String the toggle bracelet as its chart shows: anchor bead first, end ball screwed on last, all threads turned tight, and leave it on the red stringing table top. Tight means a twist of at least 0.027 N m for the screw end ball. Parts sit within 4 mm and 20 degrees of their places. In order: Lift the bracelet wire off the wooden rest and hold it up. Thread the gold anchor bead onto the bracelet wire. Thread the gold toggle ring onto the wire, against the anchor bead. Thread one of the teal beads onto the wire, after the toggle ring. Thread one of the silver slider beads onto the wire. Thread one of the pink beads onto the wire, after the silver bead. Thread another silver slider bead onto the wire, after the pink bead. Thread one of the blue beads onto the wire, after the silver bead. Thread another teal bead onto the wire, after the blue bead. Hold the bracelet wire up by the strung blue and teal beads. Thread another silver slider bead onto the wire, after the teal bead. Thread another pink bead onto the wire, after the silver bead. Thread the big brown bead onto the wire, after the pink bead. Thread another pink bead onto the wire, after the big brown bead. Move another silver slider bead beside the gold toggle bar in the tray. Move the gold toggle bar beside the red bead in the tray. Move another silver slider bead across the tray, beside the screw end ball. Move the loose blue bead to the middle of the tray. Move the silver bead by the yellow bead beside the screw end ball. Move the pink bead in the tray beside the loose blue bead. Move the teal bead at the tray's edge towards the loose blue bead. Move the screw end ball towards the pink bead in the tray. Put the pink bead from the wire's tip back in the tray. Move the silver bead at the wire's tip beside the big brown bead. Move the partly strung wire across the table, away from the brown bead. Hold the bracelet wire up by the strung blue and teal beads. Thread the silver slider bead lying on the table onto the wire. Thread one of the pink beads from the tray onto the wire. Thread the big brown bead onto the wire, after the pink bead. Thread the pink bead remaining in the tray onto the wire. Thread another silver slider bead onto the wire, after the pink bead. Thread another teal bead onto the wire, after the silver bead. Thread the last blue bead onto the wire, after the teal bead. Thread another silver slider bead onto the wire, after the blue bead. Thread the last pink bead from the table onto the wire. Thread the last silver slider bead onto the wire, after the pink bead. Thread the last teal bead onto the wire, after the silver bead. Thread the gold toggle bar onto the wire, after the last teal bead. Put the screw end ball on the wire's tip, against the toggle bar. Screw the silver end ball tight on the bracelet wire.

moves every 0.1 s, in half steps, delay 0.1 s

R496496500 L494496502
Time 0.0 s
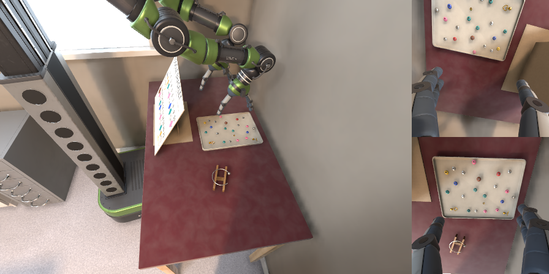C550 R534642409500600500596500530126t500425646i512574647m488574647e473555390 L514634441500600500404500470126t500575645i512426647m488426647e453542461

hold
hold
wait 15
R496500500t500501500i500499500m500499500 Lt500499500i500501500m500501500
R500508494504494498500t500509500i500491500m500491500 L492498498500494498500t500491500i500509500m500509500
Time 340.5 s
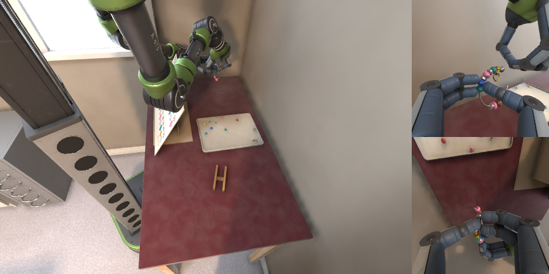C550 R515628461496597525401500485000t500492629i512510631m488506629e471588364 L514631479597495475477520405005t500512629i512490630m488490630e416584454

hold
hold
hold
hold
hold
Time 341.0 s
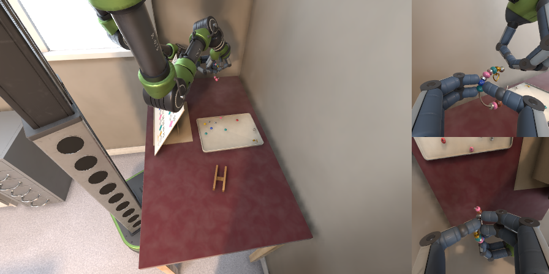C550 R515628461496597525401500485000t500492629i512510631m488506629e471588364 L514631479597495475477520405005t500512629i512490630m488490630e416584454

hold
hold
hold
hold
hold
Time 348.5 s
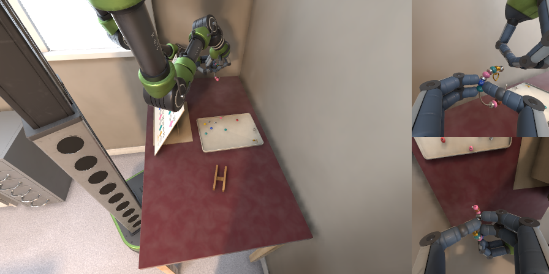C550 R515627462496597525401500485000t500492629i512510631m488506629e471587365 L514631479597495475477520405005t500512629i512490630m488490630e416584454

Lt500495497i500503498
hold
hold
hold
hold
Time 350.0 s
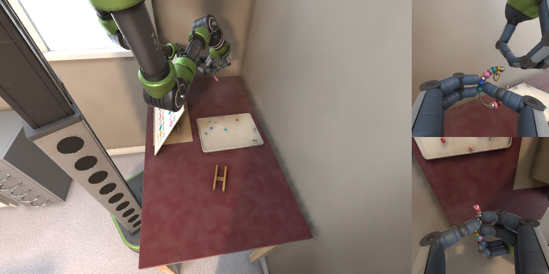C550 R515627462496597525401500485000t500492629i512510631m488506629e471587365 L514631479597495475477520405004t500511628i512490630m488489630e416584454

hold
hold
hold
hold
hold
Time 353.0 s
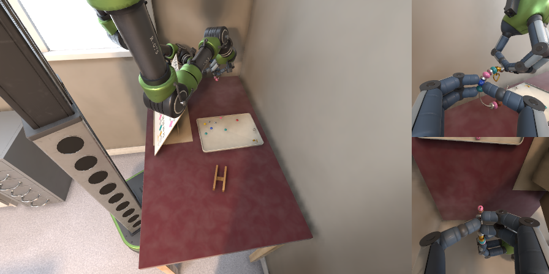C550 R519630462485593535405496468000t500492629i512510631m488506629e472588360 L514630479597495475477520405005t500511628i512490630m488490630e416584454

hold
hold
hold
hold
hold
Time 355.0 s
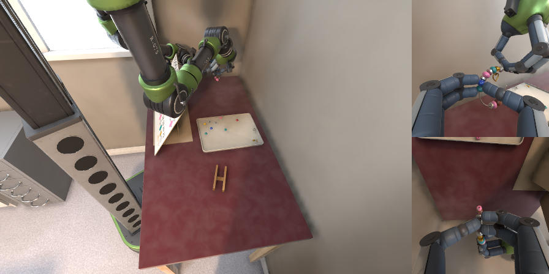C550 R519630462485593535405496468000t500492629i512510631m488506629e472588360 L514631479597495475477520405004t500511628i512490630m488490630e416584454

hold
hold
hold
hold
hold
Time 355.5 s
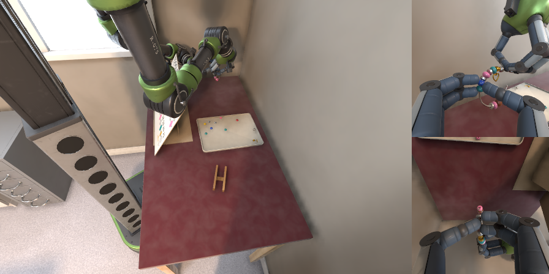C550 R519630462485593535405496468000t500492629i512510631m488506629e472588360 L514631479597495475477520405004t500511628i512490630m488490630e416584454

hold
hold
hold
hold
hold
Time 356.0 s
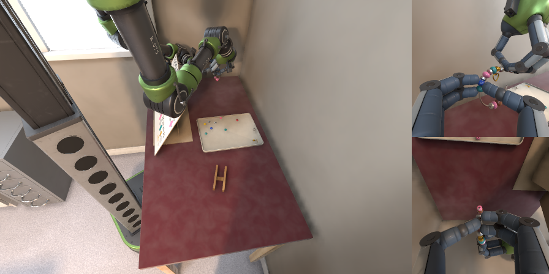C550 R519630462485593535405496468000t500492629i512510631m488506629e472588360 L514631479597495475477520405004t500511628i512490630m488490630e416584454

hold
hold
hold
hold
hold
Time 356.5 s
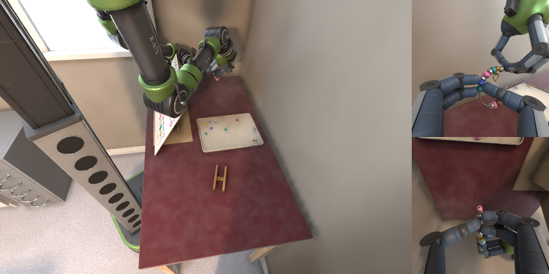C550 R519630462485593535405496468000t500492629i512510631m488506629e472588360 L514631479597495475477520405004t500511628i512490630m488490630e416584454

R498500499
R499512504 Lt500497499
R499524508
R498530510
R497530509
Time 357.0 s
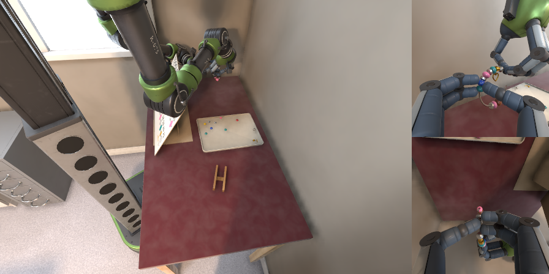C550 R519632463485593535405496468000t500492629i512510631m488506629e472588360 L514630479597495475477520405005t500512628i512490630m488490630e416584454

R495522507
R496516505
R497510503
R497508501
R497508501
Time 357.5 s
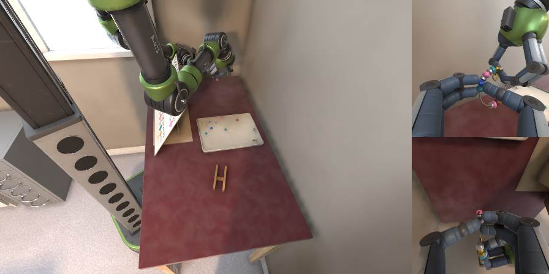C550 R518636464485593535405496468000t500492629i512510631m488506629e472588361 L514630479597495475477520405005t500512628i512490630m488490630e416584454

R497508501
hold
hold
Lt500496498i500502500m500504499
Lt500497499
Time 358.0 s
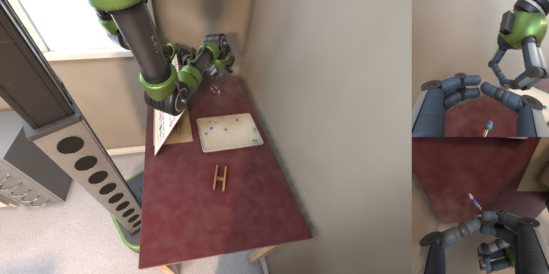C550 R518638465485593535405496468000t500492629i512510631m488506629e472588362 L514630479597495475477520405000t500509627i512492628m488494628e416584454

Lt500500503i500500503m500500503
Lt500499503i500502502m500502502
Lt500498503i500503502
Lt500499499i500501499m500501499
Lt500496497i500503498m500503498
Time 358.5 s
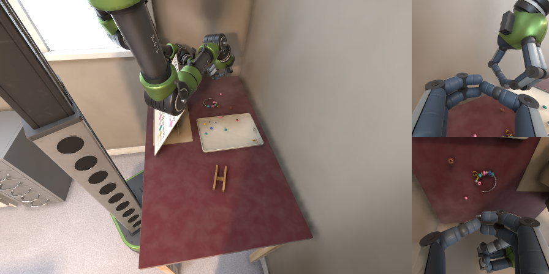C550 R518638465485593535405496468000t500492629i512510631m488506629e472588362 L514630479597495475477519405000t500506630i512495631m488495630e416584454

Lt500494496i500505497m500505498
Lm500505498
Lt500499500i500501500m500502500
Lm500501500
hold
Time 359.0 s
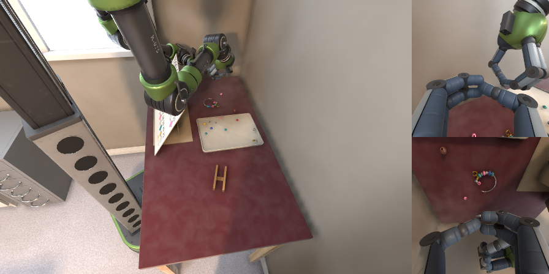C550 R518638465485593535405496468000t500492629i512510631m488506629e472588362 L514630479597495475477519405000t500505628i512496630m488497630e416584454

Lt500499500m500501500
hold
hold
hold
Li500501500m500501499
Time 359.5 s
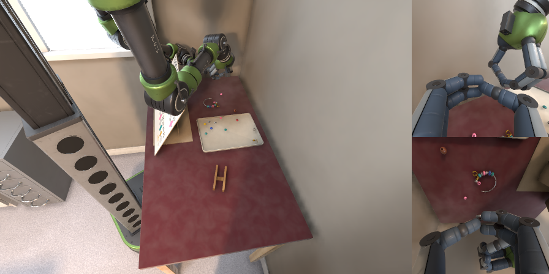C550 R518638465485593535405496468000t500492629i512510631m488506629e472588362 L514630479597495475477519405000t500505629i512496630m488496631e416584454

hold
hold
hold
hold
hold
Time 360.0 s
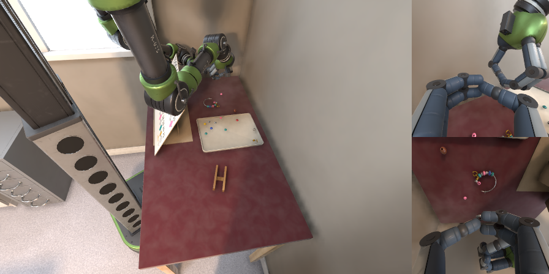C550 R518638465485593535405496468000t500492629i512510631m488506629e472588362 L514630479597495475477519405000t500505629i512496630m488496630e416584454

hold
hold
hold
R499494497
R500490496
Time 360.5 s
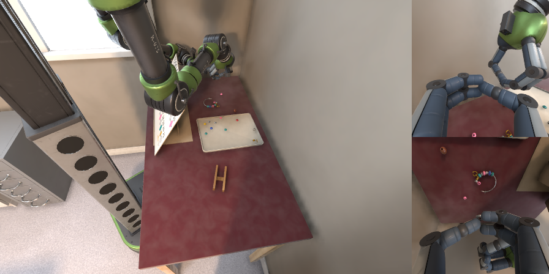C550 R518638465485593535405496468000t500492629i512510631m488506629e472588362 L514630479597495475477519405000t500505629i512496630m488496630e416584454

R501486492
R503482491
R504476489
R504472489
R505470487
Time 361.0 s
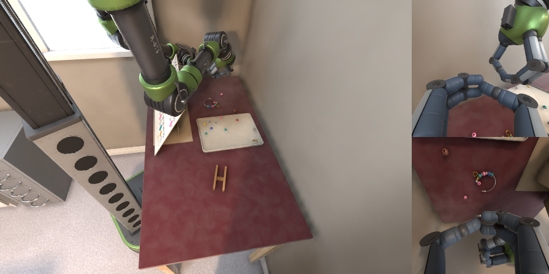C550 R518635464485593535405496468000t500492629i512510631m488506629e472588361 L514630479597495475477519405000t500505629i512496630m488496630e416584454

R505470487
hold
R500486494
R500494496
hold
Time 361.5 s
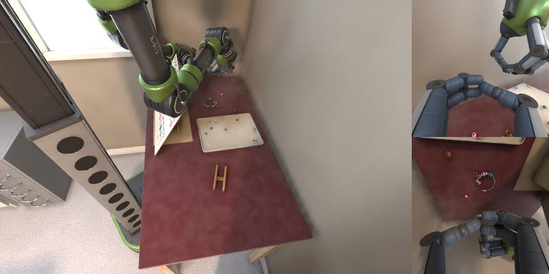C550 R519631462485593535405496468000t500492629i512510631m488506629e472588360 L514630479597495475477519405000t500505629i512496630m488496630e416584454

hold
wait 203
Rt500501499i500495497
hold
hold
hold
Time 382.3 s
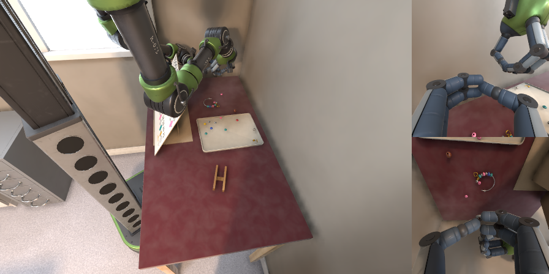C550 R519631462485593535405496468000t500491629i512509631m488506629e472588360 L514630479597495475477519405000t500505629i512496630m488496630e416584454

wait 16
Rt500503498i500497498
hold
hold
hold
hold
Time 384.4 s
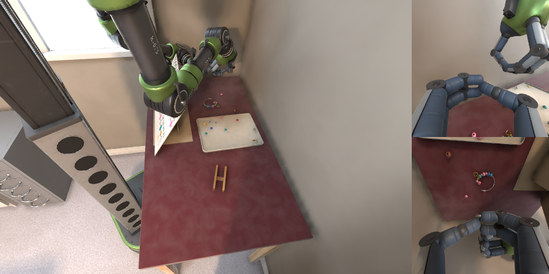C550 R519631462485593535405496468000t500491628i512509631m488506629e472588360 L514630479597495475477519405000t500505629i512496630m488496630e416584454

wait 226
R500498494496504499500
R505498487492508497500
R516508470489514496500
R526520452486516497500
R534534438486518497500
R539542429486516497500
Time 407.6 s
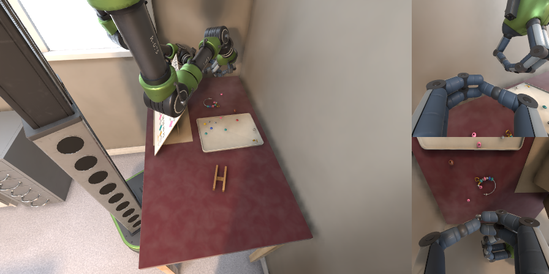C550 R521632459488594531404496474000t500491628i512509631m488506629e472588360 L514630479597495475477519405000t500505629i512496630m488496630e416584454

R540546427487514495500
R540546427489514496500
R540548427489512496500
R537550428491512497500
R539550429491510497500
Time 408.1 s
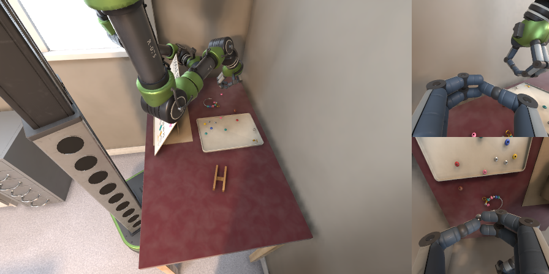C550 R529640446493597524401497484000t500491628i512509631m488506629e471589355 L514630479597495475477520405000t500505629i512496630m488496630e416584454

R537552428492510497500
R539552429492510497500
R539552429492510497500
R539552429491510497500
R537552428491510497500
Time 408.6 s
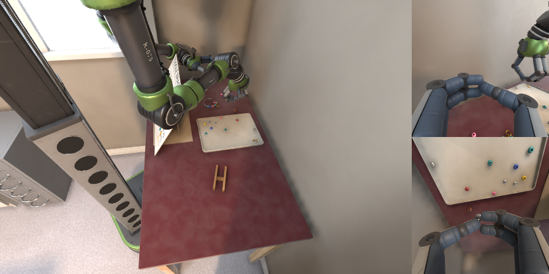C550 R536650432496598519400497491000t500491628i512509631m488506629e470590351 L514630479597495475477520405000t500505629i512496630m488496630e416584454

R536552430491510497500
R536552430491510497500
R538554431491510497500
R538554431491512497500
R538556433491512497500
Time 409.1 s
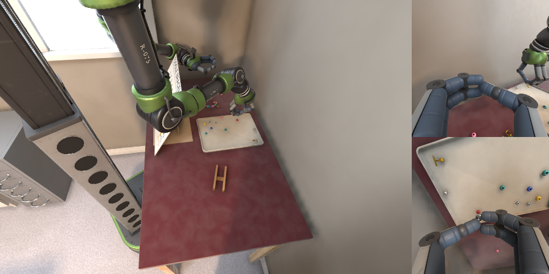C550 R544661419498599513400499497000t500491628i512509631m488506629e469590348 L514630479597495475477520405000t500505629i512496630m488496630e416584454

R536556432491512497500
R535558434489514496500
R534558438487514495500
R528556447485518494500
R522550459485518494500
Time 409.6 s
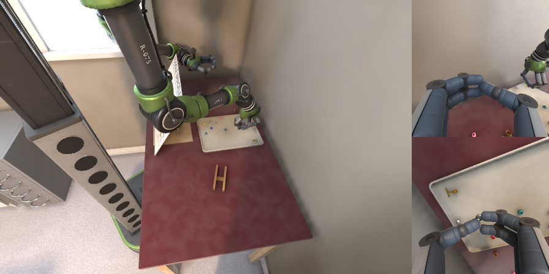C550 R551672407501600507400501506000t500491628i512509631m488506629e471590349 L514630479597495475477520405000t500505629i512496630m488496630e416584454

R514542473
R507532486
R501524492
R500518496t500502499i500498499
Rt500501500i500499500
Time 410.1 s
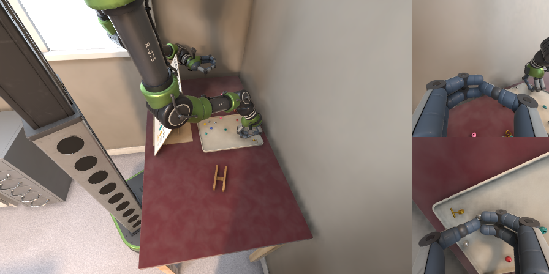C550 R554680401503600500401503513000t500491628i512509631m488506629e475589352 L514631479597495476477520405000t500505629i512496630m488496630e416584454

Rt500499500i500501500m500501500
Rt500497500i500502500m500502500
R498500499t500496500i500504500m500504500
Rt500493500i500506499m500508500
Ri500505500m500508501
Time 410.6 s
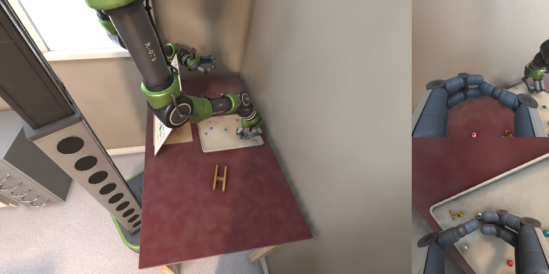C550 R554681401504600500401504513003t500489629i512511631m488507629e476589352 L514630479597495475477520405000t500505629i512496630m488496630e416584454

Rt500496501
hold
Rm500502501
R498498499
R498490499
R498482499
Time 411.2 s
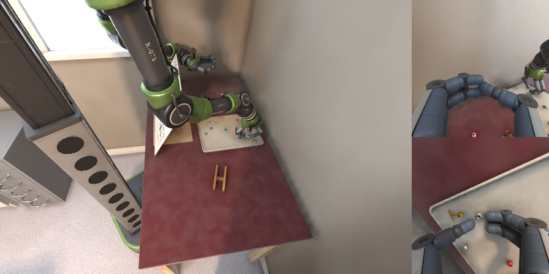C550 R554681401504600500401504513016t500483630i512516631m488516631e476589352 L514630479597495475477520405000t500505629i512496630m488496630e416584454

R499468497
R499460497
R499466497
hold
hold
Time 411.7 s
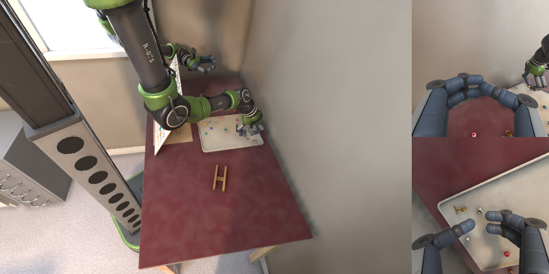C550 R554676401504600500401504513016t500483630i512516631m488516631e474590351 L514630479597495475477520405000t500505629i512496630m488496630e416584454

hold
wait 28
R501498498t500501500i500499500m500499500
R510490495499498502500t500502499i500498499
R523482489499496504500t500504498i500497499m500497499
R546478481500492504500t500501500i500499500m500499500
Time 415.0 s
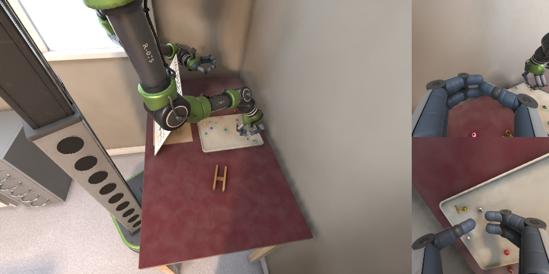C550 R555675401503600500401503513014t500484629i512515630m488515631e474590350 L514630479597495475477520405000t500505629i512496630m488496630e416584454

R561484474500490504500
R559498473500490504500
R546510479500492504500
R525512486499494502500t500499500
R512508492
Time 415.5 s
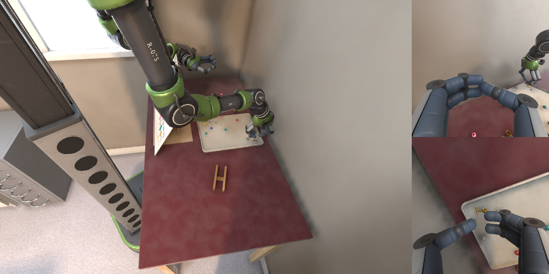C550 R565674397500600500400500507012t500485629i512514631m488514630e479589352 L514630479597495475477520405000t500505629i512496630m488496630e416584454

hold
hold
R498498499500500500500
hold
hold
hold
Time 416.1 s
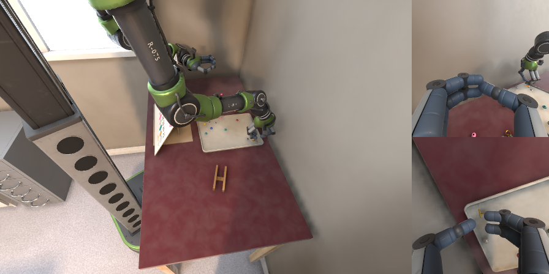C550 R566675396500600500400500506013t500484629i512514631m488514630e480588353 L514630479597495475477520405000t500505629i512496630m488496630e416584454

hold
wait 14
R498512499501506496500
R498524499500510494500
R498534499500510494500
R498534499
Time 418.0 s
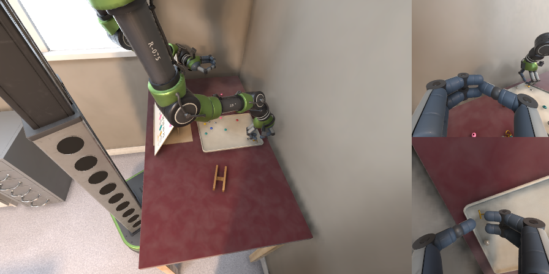C550 R565677396501600500400501509013t500484629i512514631m488514630e481588353 L514630479597495475477520405000t500505629i512496630m488496630e416584454

R498530499
R498524499
R498516499
hold
hold
